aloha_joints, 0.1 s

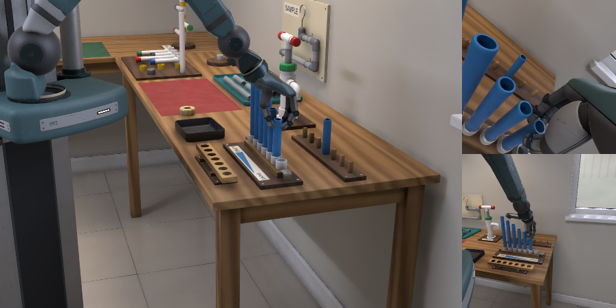R joints -51 31 113 -1 1, 397 448 934, -1 0 -100, 63 77 0, 13, tips 15 32 124, 24 60 125, 7 60 125. Torso joints 652. Base. Camera 1358 -743 1408, -64 68 -34, 73 69 0
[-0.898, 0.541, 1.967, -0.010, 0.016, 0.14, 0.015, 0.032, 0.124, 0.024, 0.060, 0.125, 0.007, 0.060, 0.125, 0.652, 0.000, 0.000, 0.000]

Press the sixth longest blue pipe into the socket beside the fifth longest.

[-0.902, 0.543, 1.972, -0.020, 0.000, 0.12, 0.015, 0.031, 0.124, 0.024, 0.061, 0.125, 0.007, 0.061, 0.125, 0.652, 0.000, 0.000, 0.000]
